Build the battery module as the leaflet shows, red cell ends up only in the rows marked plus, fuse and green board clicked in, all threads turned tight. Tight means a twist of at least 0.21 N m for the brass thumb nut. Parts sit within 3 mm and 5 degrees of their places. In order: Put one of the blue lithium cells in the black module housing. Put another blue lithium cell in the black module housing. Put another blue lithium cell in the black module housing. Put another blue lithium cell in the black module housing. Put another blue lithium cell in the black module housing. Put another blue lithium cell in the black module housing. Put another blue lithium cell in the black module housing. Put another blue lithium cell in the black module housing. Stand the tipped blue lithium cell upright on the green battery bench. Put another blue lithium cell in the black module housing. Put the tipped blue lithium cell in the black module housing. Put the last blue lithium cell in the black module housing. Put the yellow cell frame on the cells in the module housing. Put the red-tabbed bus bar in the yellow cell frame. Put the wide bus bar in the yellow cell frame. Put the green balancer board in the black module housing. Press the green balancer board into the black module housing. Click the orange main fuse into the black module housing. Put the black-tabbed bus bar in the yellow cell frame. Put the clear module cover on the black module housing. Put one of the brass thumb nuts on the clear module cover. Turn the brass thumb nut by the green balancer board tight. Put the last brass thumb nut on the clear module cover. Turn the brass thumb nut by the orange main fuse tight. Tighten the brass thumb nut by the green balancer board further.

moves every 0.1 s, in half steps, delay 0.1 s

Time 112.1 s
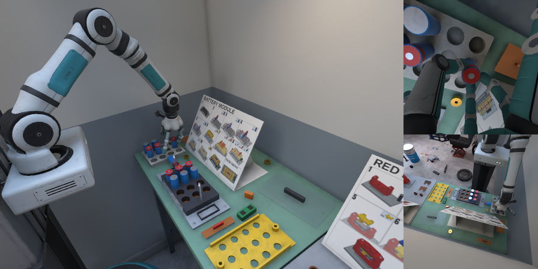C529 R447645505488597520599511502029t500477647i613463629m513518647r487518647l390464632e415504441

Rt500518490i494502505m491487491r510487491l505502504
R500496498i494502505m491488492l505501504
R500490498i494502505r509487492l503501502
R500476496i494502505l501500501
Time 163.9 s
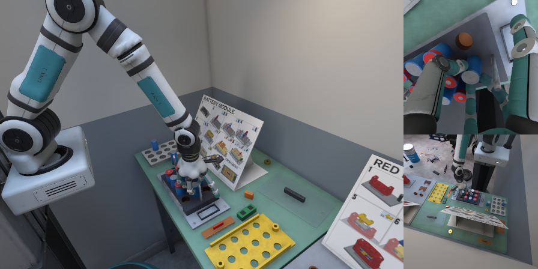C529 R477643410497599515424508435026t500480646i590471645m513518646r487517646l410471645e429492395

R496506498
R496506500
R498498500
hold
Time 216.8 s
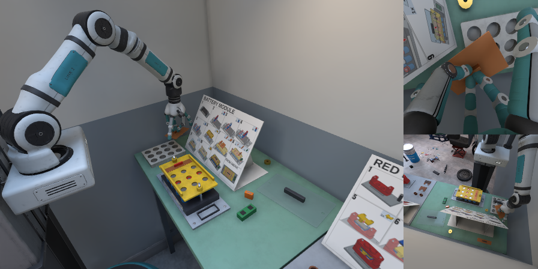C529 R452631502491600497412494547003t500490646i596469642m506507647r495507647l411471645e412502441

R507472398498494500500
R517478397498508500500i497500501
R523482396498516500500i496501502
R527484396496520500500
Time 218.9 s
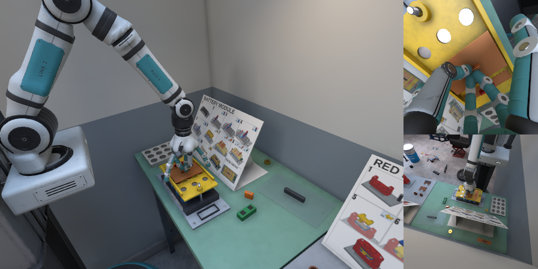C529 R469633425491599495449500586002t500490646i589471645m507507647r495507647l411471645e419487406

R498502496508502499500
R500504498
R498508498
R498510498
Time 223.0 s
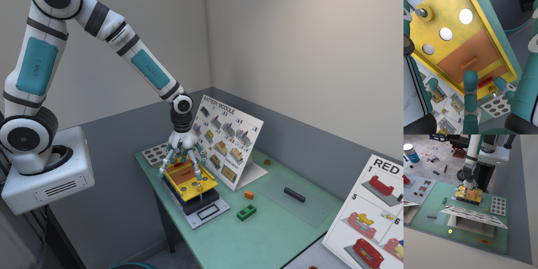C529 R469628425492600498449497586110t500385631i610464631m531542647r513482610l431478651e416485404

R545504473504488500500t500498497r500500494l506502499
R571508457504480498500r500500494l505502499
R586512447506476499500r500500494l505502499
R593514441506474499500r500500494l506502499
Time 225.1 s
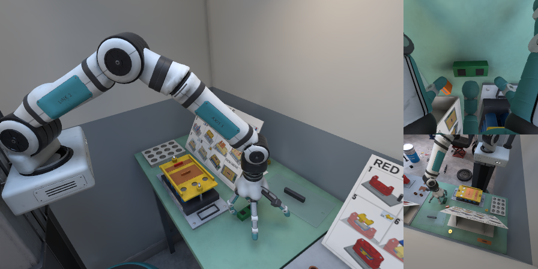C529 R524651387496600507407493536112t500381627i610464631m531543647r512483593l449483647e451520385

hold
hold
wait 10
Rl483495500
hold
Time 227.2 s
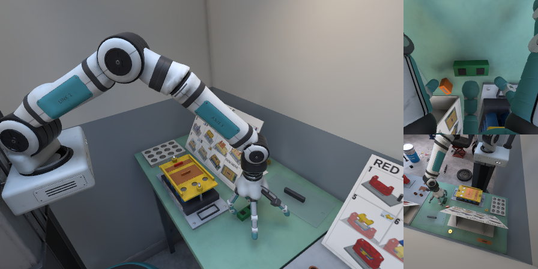C529 R524651387496600507407493536112t500381627i610464631m531543647r512483593l433478647e451520385

Rl516505500
hold
Rl514504500
hold
hold
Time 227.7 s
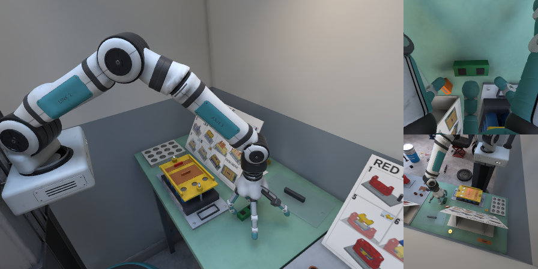C529 R524651387496600507407493536112t500381627i610464631m531543647r512483593l447483647e451520385

hold
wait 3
R498514498500496500500
R498528498500492500500
R498532498
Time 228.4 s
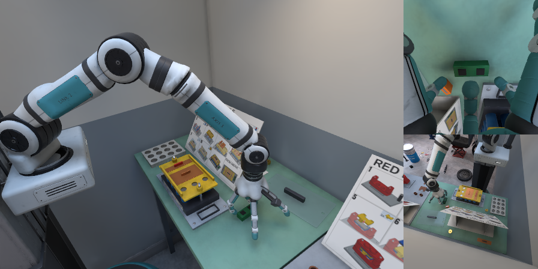C529 R524653387495600507406493535112t500381627i610464631m531543647r512483593l449483647e453522385

R498524500
R498512500
R498502500
hold
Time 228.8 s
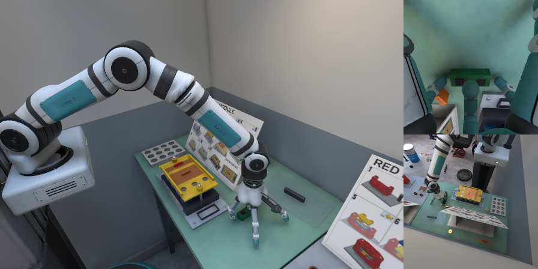C529 R524658387495600507406493533112t500381627i610464631m531543647r512483593l449483647e454524385

hold
Rm493491500l510504500
Rm493490500l512504500
hold
hold
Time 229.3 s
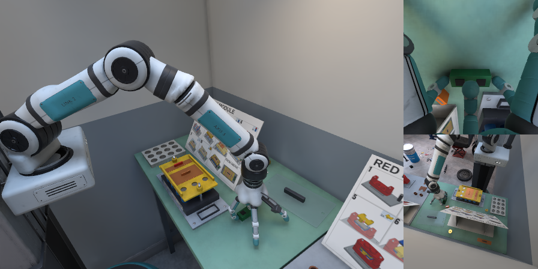C529 R524658387495600507406493533107t500381627i610464631m527537647r512483593l456486647e454524385

Rm497496499l505502499
Rm495495499l507504498
Rm493494498l509505497
Rm491493497l511506496
Rm490492497l512507496
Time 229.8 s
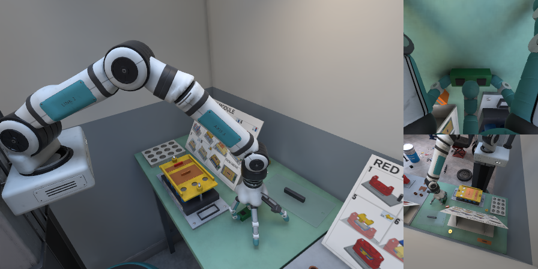C529 R524658387495600507406493533106t500381627i610464631m526534647r512483593l460486647e454524385

Rm488491496l513507496
hold
hold
R494480499
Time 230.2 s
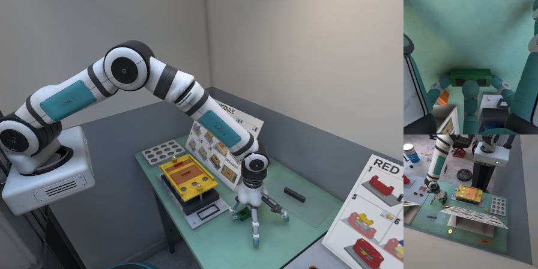C529 R524658387495600507406493533106t500381627i610464631m525535647r512483593l460486646e454524385

R486464501
R464460502500502498500
R437468504500504500500
R417478505500504500500
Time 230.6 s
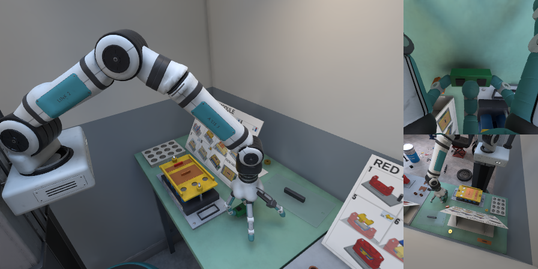C529 R517651387496600507406494535106t500381627i610464631m525535647r512483593l460486646e449515385

R405490508500504500500
R401502508500506502500
R407508504
R425508504500504500500
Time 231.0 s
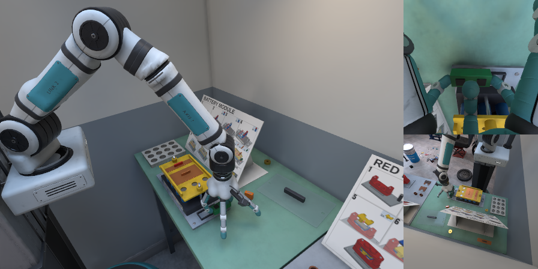C529 R497651389496600507408494538106t500381627i610464631m525535647r512483593l460486646e441504386

R447506503
R472504501
R490500499500500502500
hold
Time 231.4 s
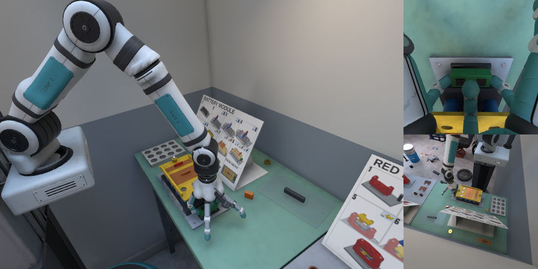C529 R490652389496600507408494539106t500381627i610464631m525535647r512483593l460486646e439502386

hold
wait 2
R498502500502498502500
R500504500504496502500
R500506500
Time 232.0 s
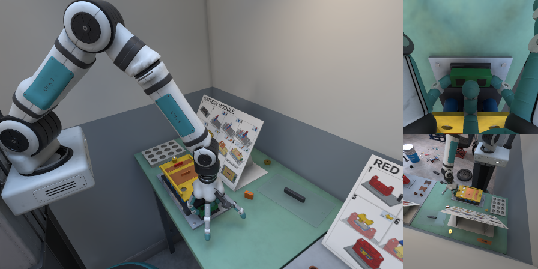C529 R490652389495600507408493539106t500381627i610464631m525535647r512483593l460486646e440502386

R500504500502500500500
R498506500
R498508498
R498506500
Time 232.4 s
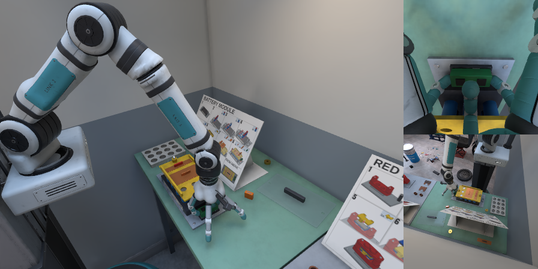C529 R490654390494599509408492538106t500381627i609464631m525535647r512483593l460486646e441504386

hold
R498498500
hold
hold
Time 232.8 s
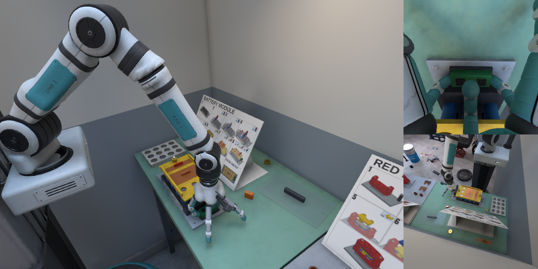C529 R490655390495599509408492538106t500381627i609464631m525535647r512483593l460486646e442505386

hold
Rm506508500l487496500
Rm508511500
Rm509512500l487496500
Rm504505500l494498500
Rm499499500l501500500
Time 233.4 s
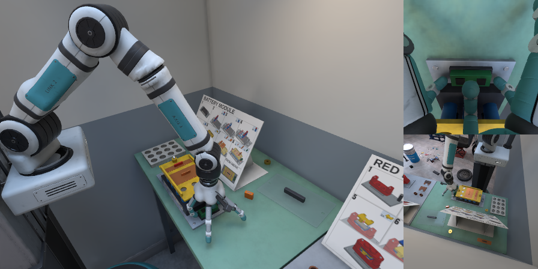C529 R490655390495599509408492538114t500381627i610464631m532545647r512483593l448483647e442504385

Rm498496500l503502500
Rl504502500
hold
hold
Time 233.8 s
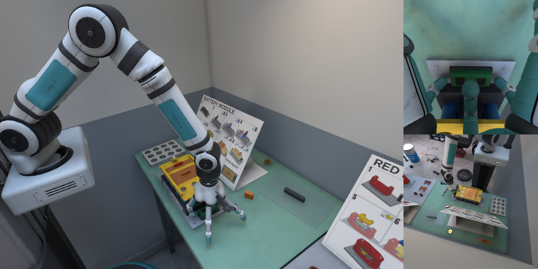C529 R490655390495599509408492538112t500381627i610464631m531542647r512483593l451484647e442504386

R498488500
R498478500
R498472500
R502474500
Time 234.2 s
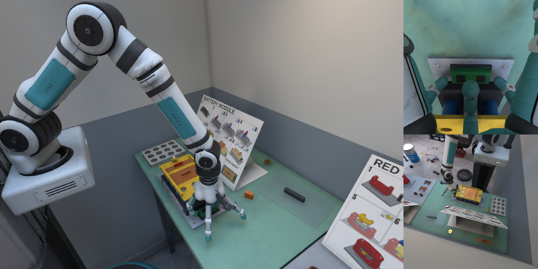C529 R490652390494599509408492538112t500381627i609464631m531542647r512483593l451484647e439502386

R519484510
R538494522
R549502527
R546504525
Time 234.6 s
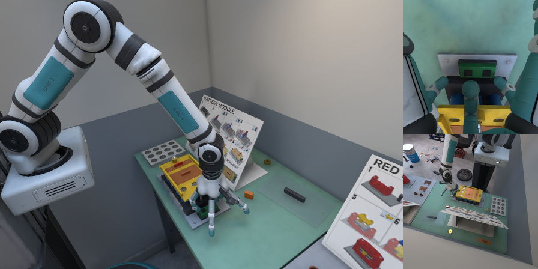C529 R494649392495599508408492537112t500381627i609464631m531542647r512483593l451484647e440503387

R527502515
R508498505
R498498500
hold
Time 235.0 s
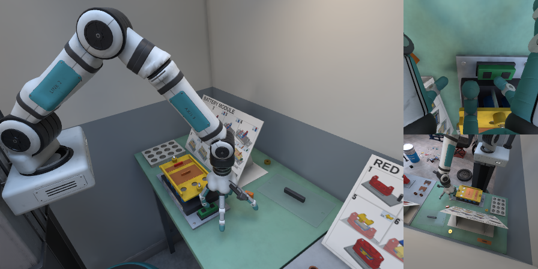C529 R501650395494599508408491538112t500381627i609464631m531542647r512483593l451484647e443506389

hold
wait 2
R498500498
hold
hold
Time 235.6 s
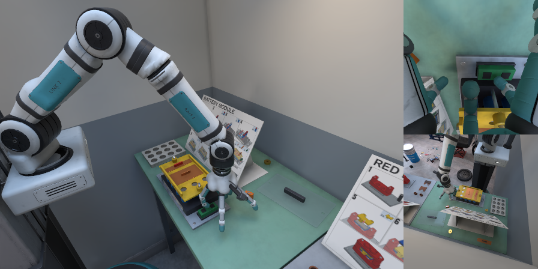C529 R501650395494599509408492538112t500381627i609464631m531542647r512483593l451484647e443506389

hold
R500500500
R500504500
R498506502
R498508500
R498510500
